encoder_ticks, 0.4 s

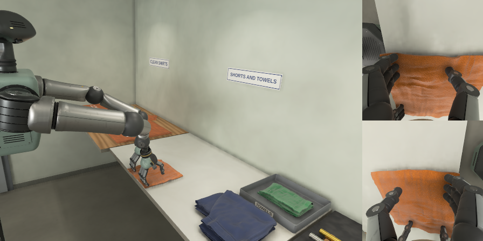R joints 78 8 -106 67 -61 -19 -31, 631 -28 35, 29 -2 -96, -96 0 -29, 90, tips 0 -55 145, 23 53 147, 0 53 147, -23 53 146. L joints 81 10 -116 49 -63 10 -47, 642 145 20, 0 0 -100, 100 -2 0, 100, tips 0 59 145, 23 -59 147, 0 -59 147, -23 -59 147. Torso joints 806. Base. Camera 98 -1042 722, 54 79 -30, 83 -55 5
2935,2135,838,2809,1355,1829,1693,90,0,-55,145,23,53,147,0,53,147,-23,53,146,2966,2162,733,2606,1333,2159,1509,100,0,59,145,23,-59,147,0,-59,147,-23,-59,147,806,0,0,2048

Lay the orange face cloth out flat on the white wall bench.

2931,2134,839,2802,1360,1823,1704,92,0,-55,145,23,54,147,0,54,147,-23,54,147,2961,2125,711,2535,1336,2191,1472,100,0,60,144,23,-58,147,0,-58,147,-23,-57,146,806,0,0,2048
